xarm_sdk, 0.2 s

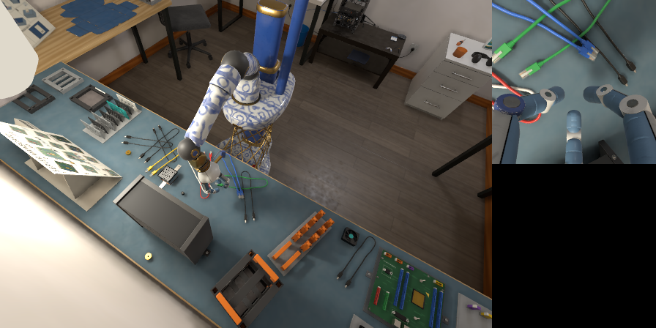R 596 145 100, -11 37 -92, 71 68 19, 25, tips 0 -21 146, 18 11 147, -18 10 146. Base. Camera 946 373 953, -49 -18 -85, -44 89 7
arm.set_servo_cartesian([595.9, 144.7, 100.0, 168.5, -19.9, 137.8])
arm.set_gripper_position(151)
arm.move_thumb(0.0, -20.8, 146.2)
arm.move_index(17.9, 10.6, 146.9)
arm.move_middle(-17.6, 10.1, 146.2)
base.move(0.0, 0.0, 0.0)

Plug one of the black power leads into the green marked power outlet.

arm.set_servo_cartesian([593.6, 166.8, 99.1, 165.9, -23.8, 124.3])
arm.set_gripper_position(154)
arm.move_thumb(0.0, -20.9, 146.2)
arm.move_index(18.3, 10.8, 146.8)
arm.move_middle(-17.6, 10.3, 146.1)
